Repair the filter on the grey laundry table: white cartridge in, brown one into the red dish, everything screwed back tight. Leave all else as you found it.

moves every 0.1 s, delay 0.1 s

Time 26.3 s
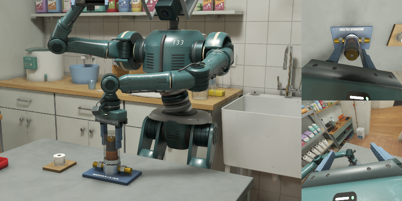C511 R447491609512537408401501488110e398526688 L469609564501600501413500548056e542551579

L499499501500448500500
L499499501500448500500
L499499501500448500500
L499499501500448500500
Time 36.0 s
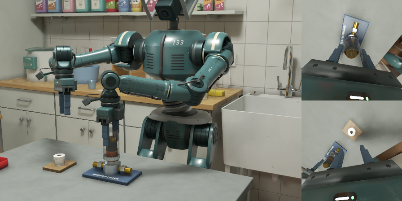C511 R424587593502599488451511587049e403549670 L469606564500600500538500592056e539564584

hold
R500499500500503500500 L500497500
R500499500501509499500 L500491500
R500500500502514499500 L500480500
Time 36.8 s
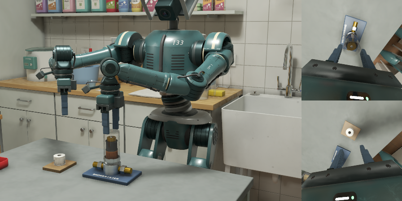C511 R423587593501600491480509598049e403550669 L469593564501600501538499592045e539559582

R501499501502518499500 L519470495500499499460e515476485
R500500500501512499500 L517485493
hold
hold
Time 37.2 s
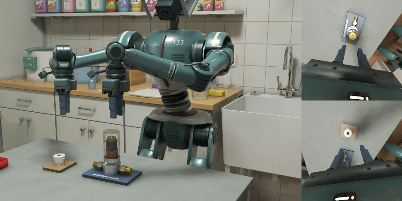C511 R424587594501600493501507600049e404550668 L474582562501600500538500593027e543550578

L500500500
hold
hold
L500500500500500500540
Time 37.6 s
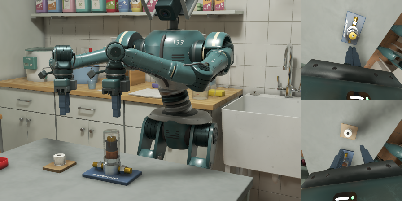C511 R424587594501600493501507600049e404550668 L474582562501600500538499593000e543550578

R500500500 L499500500500500500540
L500500500500500500540
L500500500500500500540
L500500500500500500540
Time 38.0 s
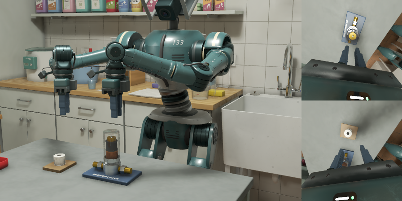C511 R424587594501600493501507600049e404550668 L474582562501600500538499593024e543550578

L500500500500500500540
L500500500500500500540
L500500500500500500532
hold
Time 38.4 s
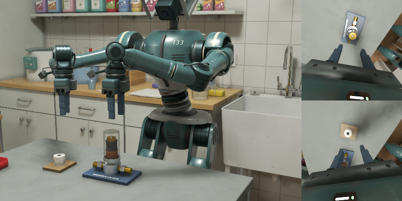C511 R424587594501600493501507600049e404550668 L474582562501600500538499593060e543550578

hold
hold
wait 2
L499500501500501500500
L499501501500503500500e502497499
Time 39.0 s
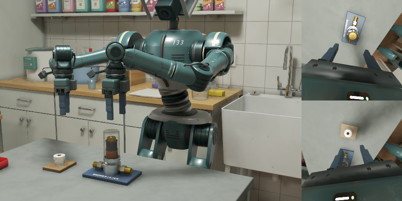C511 R424587594501600493501507600049e404550668 L474582562501600500538499593078e542550578

L497502501500507500500e501492498
L495503502500512500500e500491499
L494504503500515500500e498489499
L493505503500516500500e499491500
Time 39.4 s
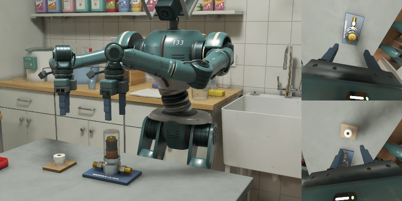C511 R424587594501600493501507600049e404550668 L473583563501600500547499588078e543548577

L493506503500517500500e496498502
L493508504500517500496
L494514503500514500500
L496520502500510500500
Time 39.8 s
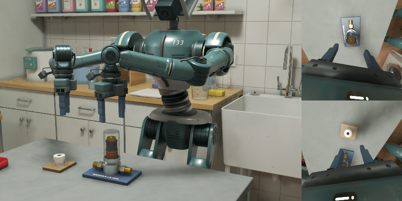C511 R424587594501600493501507600049e404550668 L469586565501600500570499572074e540547578

L498526500500506500500
L499532500
L500533500
L501530500
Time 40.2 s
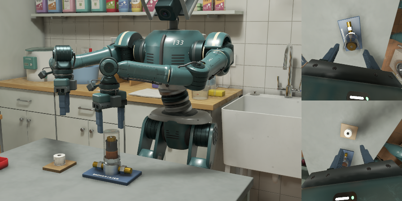C511 R424587594501600493501507600049e404550668 L468599565501600500575499566074e541553579

L501523499
L500514500
L499506500
L499502500
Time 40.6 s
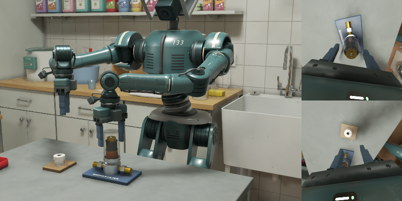C511 R424587594501600493501507600049e404550668 L469607565501600500575499566074e541556580

hold
L501500500500500500460
L500500500500500500460
L500500500500500500460
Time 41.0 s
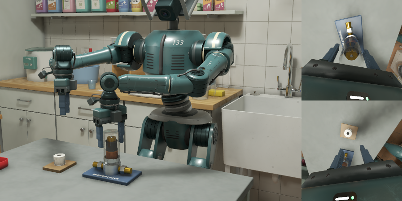C511 R424587594501600493501507600049e404550668 L468608565501600500575499566073e541556580

L500500500500500500460
L500499500500500500490
L500500500500500501490
L500500500500500501490
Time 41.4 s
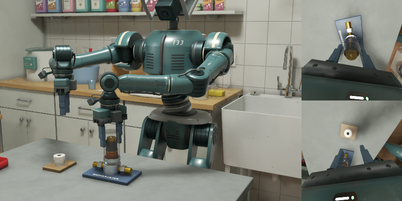C511 R424587594501600493501507600049e404550668 L468608565501600500575499566056e541556580

L500500500500500500500
hold
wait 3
L500499500500491500500
L500498500500483500500
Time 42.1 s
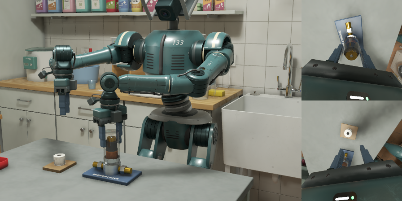C511 R424587594501600493501507600049e404550668 L468608565501600500574499567056e541556580

L500498500500480500500
L501497500500478500500
L501496500500477500500
L502496500500478500500
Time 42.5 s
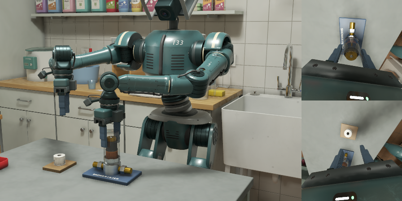C511 R423587594501600493501507600049e404550668 L468607565501600500554499584056e541557580

L502498500500486500500
L500500500
hold
hold
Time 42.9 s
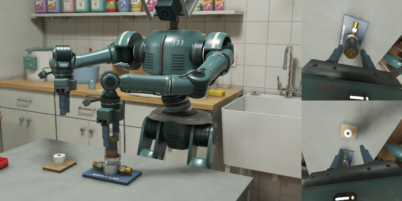C511 R424587594501600493501507600049e404550668 L469607565500600501538499592056e541557580

hold
hold
L500493500
L500485500
L500475500
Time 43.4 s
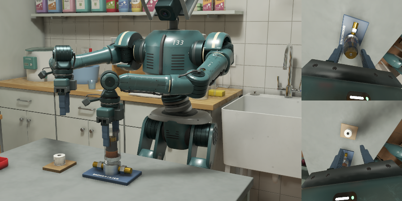C511 R424587594501600493501507600049e404550668 L468605565500600500538499592056e541555580

L500466500
L500462500
L502463499500500499500
L513467495
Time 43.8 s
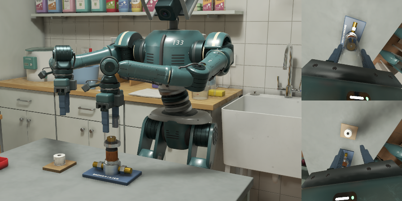C511 R424587594501600493501507600049e404550668 L468592565500600501538499592056e540550579

R501500500500501500500 L526474491500499500500
R505500497500502500500 L538486486e539487482
R510501494501504500500 L547497483500499500500e548486481
R517502488501509500500 L551501481500498499500
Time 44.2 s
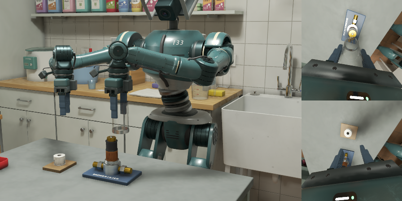C511 R424587593501600493502507600049e404550667 L478581561500600500538500593056e550544574

R525502482501513500500 L551501481
R531502479501515499500 L550501481501499500500
R534503477502517499500 L550501481501498500500
R535503477502518500500 L547501483
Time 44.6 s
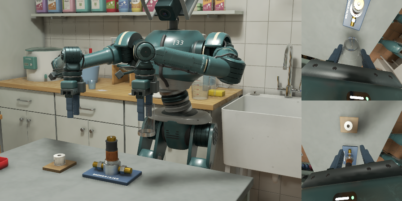C511 R434588586500600495520505598049e409551658 L501581553500600500536500593056e571543569

R535503477502518500500 L542501485500499499500
R535503477501518500500 L530500489
R534503477501517499500 L518500493
R528503481501516499500 L508500497
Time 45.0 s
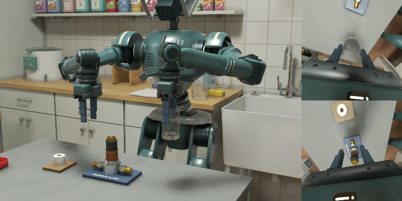C511 R450589577499600498546502589049e420551645 L519582547501600500534499594056e587544570

R521504485501515500500 L503500499
R523508484501509500500
R528512481
R523511485
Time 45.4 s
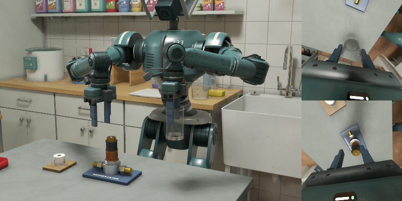C511 R463592568500600501563499578049e434551634 L521582547501600500534499594056e589544570

R514508491
R505505496
R501502499
hold
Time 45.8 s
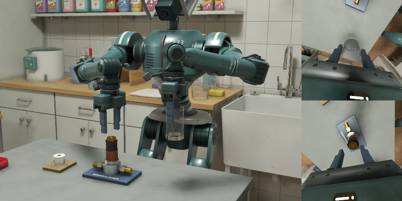C511 R468595564500600500563500578049e438552632 L521582547501600500534499594056e589544570

hold
R501503502
R502508504500500499489
R501513504
R500515502
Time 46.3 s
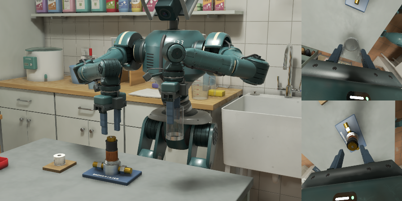C511 R469597565501600500563499578047e437553632 L521582547501600500534499594056e589544570

R500513501
R500508500
R500503500
hold
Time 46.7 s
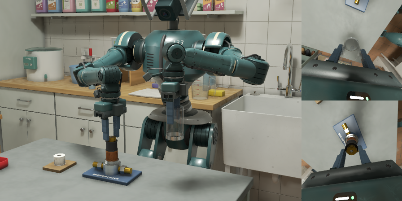C511 R469602566501600500563499578038e437556633 L521582546501600500534499594056e589544570

R500500500500500500461
hold
hold
hold
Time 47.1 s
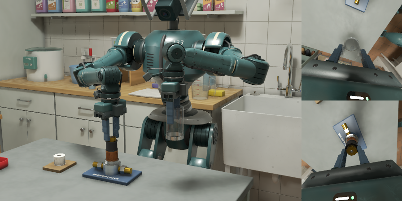C511 R469602566501600500563499578029e437556633 L521582547501600500534499594056e589544570

hold
hold
R500500500500478500500
R500500500500457500500
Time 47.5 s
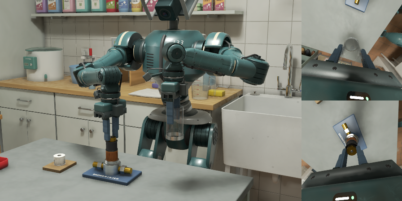C511 R469602566501600500552499585028e437555633 L521582547501600500534499594056e589544570

R500500500500449500500
R500499500500448500500
R501499500500448500500
R501499500500448500500
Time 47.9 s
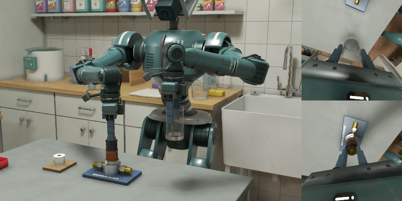C511 R469602566501600501478499598028e436553633 L521582546501600500534499594056e589544570

R501499501500448500500
R500499501500448500500
R500499501500448500500
R500499501500448500500
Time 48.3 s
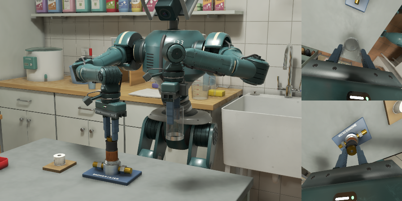C511 R469602566501600501416500554028e435551633 L521582546501600500534499594056e589544570

R500499501500448500500
R500499501500448500500
R500499501500448500500
R500499501500448500500
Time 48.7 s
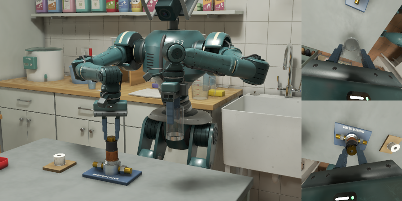C511 R469602566500600501401501489028e435549633 L521582546501600500534499594056e589544570

R500499501500448500500
R499499501500448500500
R499499501500448500500
R499499501500449500500
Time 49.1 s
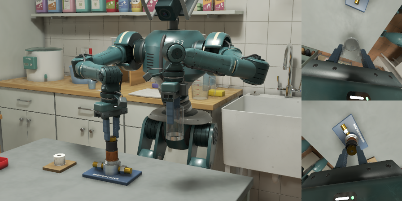C511 R469602566501600500437501422028e435548633 L521582546501600500534499594056e589544570

R499499501500449500500
R499499500500448500500
R499499500500448500500
R499499500500448500500
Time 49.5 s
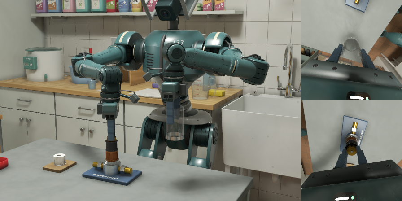C511 R469602566501600501520500402028e434546632 L521582547501600500534499594056e589544570

R499499500500448500500
R499499500500448500500
R499499500500448500500
R499499500500448500500
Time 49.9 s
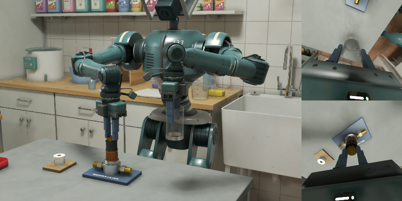C511 R469602566501600501577500436028e434545632 L521582547501600500534499594056e589544570

R499499500500449500500
R499499500500452500500
R500499499500470500500
R500499499500489500500
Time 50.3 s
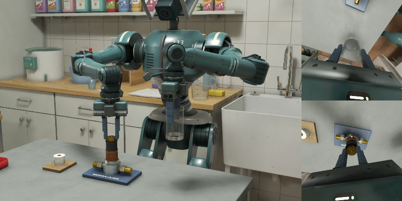C511 R469602566501600501600499503028e434544632 L521582547501600500534499594056e589544570

hold
hold
R500499500500500500511
hold
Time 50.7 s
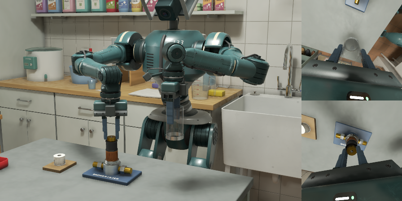C511 R469602566501600501600499507028e434544632 L521582547501600500534499594056e589544570

hold
R500500500
R500500500500504500500
R501500500500524500500
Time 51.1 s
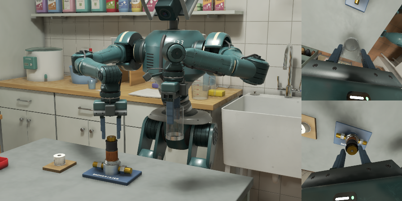C511 R469602566501600501600499506039e434544632 L521582547501600500534499594056e589544570

R501500500500544500500
R500501500500553500500e501506500
R500501500500555500500
R500500500500556500500
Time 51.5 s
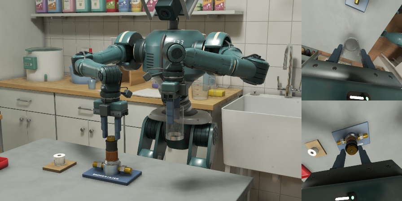C511 R469602566501600501584500445039e434545632 L521582546501600500534499594056e589544570

R500500500500555500500
R500500500500555500500
R500500500500556500500
R500500500500556500500
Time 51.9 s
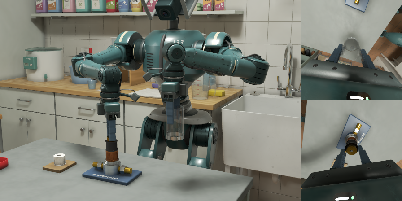C511 R469602566501600501516501401039e435546632 L521582547501600500534499594056e589544570

R500500500500555500500
R500500501500555500500
R500500501500555500500
R500500500500555501500
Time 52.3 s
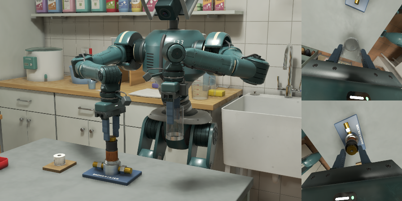C511 R469602566501600501437501422039e434547633 L521582547501600500534499594056e589544570

R500500500500556501500
R500500500500556500500
R500500500500555500500
R500500500500555500500
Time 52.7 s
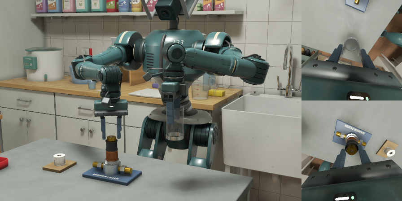C511 R469602566501600501400501494039e435548633 L521582547501600500534499594056e589544570

R500500500500555500500e502508500
R500500500500556500500
R500500500500556500500
R500500500500555500500
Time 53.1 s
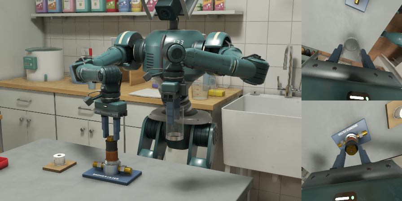C511 R469602566501600501429500570039e435551633 L521582546501600500534499594056e589544570

R500500500500555500500
R501500500500555500500
R501500501500555500500
R500500500500556500500
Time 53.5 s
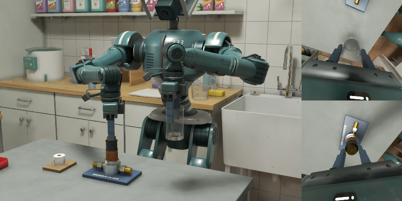C511 R469602566501600500503500600039e436553633 L521582546501600500534499594056e589544570

R499500500500552500500
R500501500501532500500
R500500500501511500500
R500500500500502500500
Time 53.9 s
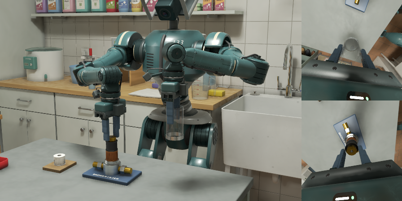C511 R469602566501600501559499581039e436555633 L521582547501600500534499594056e589544570

R500500500500500500461
hold
hold
hold
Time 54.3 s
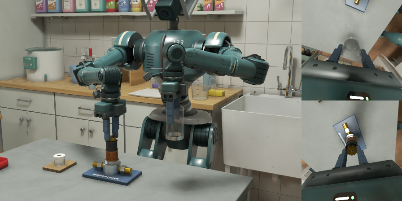C511 R469602566501600501559499580029e437555633 L521582547501600500534499594056e589544570

R500499500500496500500
R500499500500477500500
R500499500499456500500
R500499500499447500500
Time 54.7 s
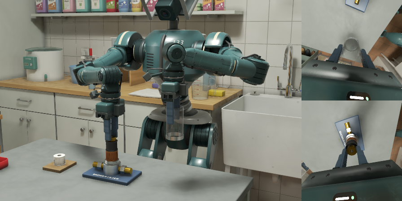C511 R469602566501600501539499592029e437554633 L521582546501600500534499594056e589544570

R500499500500445500500
R500499500500444500500
R500499500500444500500
R500499501500445500500
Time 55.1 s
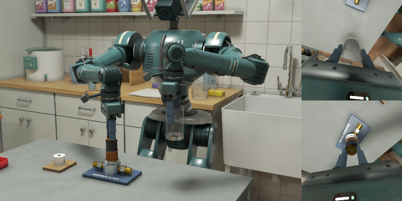C511 R469602566501600501458500591029e436552633 L521582546501600500534499594056e589544570

R500499501500445500500
R500499501500445500500
R500499501500444500500
R500499501500444500500
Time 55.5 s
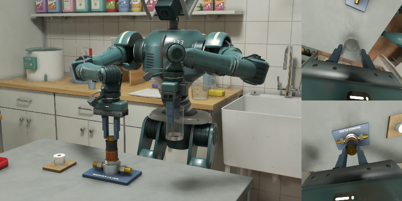C511 R469602566500600501402500520029e435549633 L521582546501600500534499594056e589544570

R500499501500445500500
R500499501500445500500
R500499501500444500500
R500499501500444500500
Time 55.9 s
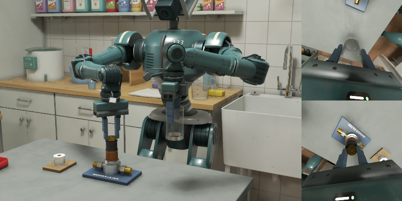C511 R469602566500600500413500450029e435548633 L521582546501600500534499594056e589544570

R500499501500445500500
R499499500500445500500
R499499500500444500500
R499499500500444500500
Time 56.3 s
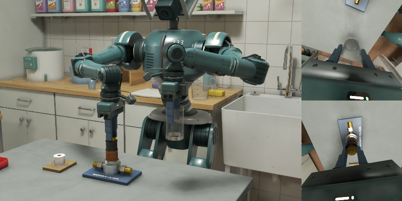C511 R469602566501600500479500402029e434546633 L521582547501600500534499594056e589544570

R499499500500445500500
R499499500500445500500
R499499500500445500500
R499499500500445501500
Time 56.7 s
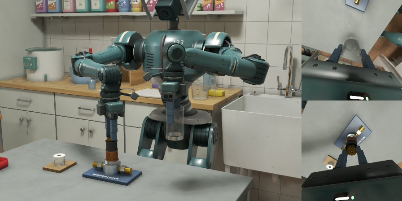C511 R469602566501600501558500418029e434545633 L521582547501600500534499594056e589544570

R499499500500444501500
R500499500500444500500
R500499500500448500500
R500499500500468500500
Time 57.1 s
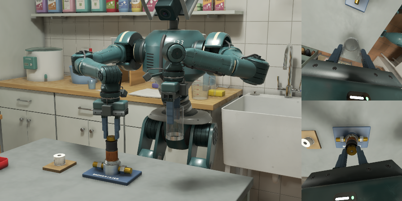C511 R469602566501600501599499487029e434544632 L521582546501600500534499594056e589544570

R500499500500488500500
hold
hold
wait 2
R500499500500501500510
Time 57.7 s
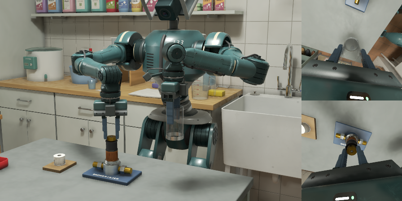C511 R469602566501600501600499507029e434544632 L521582546501600500534499594056e589544570

hold
hold
R500500500
R500500500500512500500
